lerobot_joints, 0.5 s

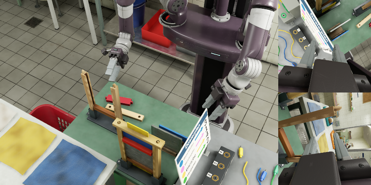R joints 39 9 78 91 -53 -75 -83, 451 -284 294, 95 22 -24, 25 -4 97, 43. L joints 11 8 30 98 39 38 -82, 478 184 377, 29 -33 -90, -67 -74 7, 43. Torso joints 802. Base. Camera 1184 375 1305, -53 -38 -76, -53 85 -5
{"right_j1.pos": 39.0, "right_j2.pos": 8.7, "right_j3.pos": 77.9, "right_j4.pos": 91.0, "right_j5.pos": -52.7, "right_j6.pos": -75.0, "right_j7.pos": -82.8, "right_grip.pos": 45, "left_j1.pos": 11.2, "left_j2.pos": 7.8, "left_j3.pos": 29.8, "left_j4.pos": 98.0, "left_j5.pos": 39.1, "left_j6.pos": 37.6, "left_j7.pos": -82.2, "left_grip.pos": 46, "t1.pos": 802.1, "forward.pos": 0.0, "left.pos": 0.0, "turn_left.pos": 0.0}

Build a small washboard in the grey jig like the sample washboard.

{"right_j1.pos": 20.9, "right_j2.pos": -7.0, "right_j3.pos": 57.0, "right_j4.pos": 108.0, "right_j5.pos": -44.8, "right_j6.pos": -48.4, "right_j7.pos": -66.0, "right_grip.pos": 45, "left_j1.pos": 11.2, "left_j2.pos": 6.4, "left_j3.pos": 33.1, "left_j4.pos": 95.9, "left_j5.pos": 39.0, "left_j6.pos": 37.7, "left_j7.pos": -82.1, "left_grip.pos": 46, "t1.pos": 805.1, "forward.pos": 0.0, "left.pos": 0.0, "turn_left.pos": 0.0}
